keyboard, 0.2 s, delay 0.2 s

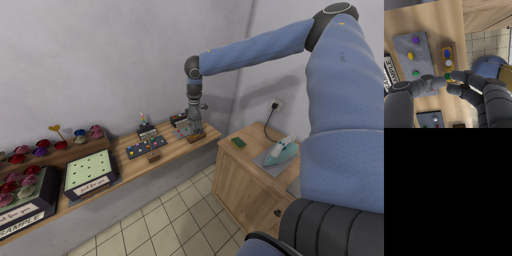R 8 465 605, -1 100 1, 37 1 -93, 4, tips 0 -16 159, 15 14 161, -15 8 158. Camera 530, 0 59 81, 100 0 0

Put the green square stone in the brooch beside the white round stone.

> x4
